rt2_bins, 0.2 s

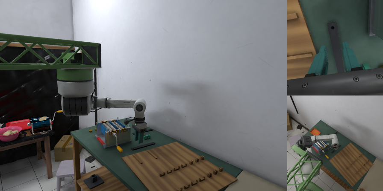R 732 13 58, 0 0 -100, 24 97 0, 34. Base. Camera -2 -701 569, 72 67 -21, 69 -73 4

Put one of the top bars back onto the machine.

0 136 126 120 127 128 128 163 128 128 128
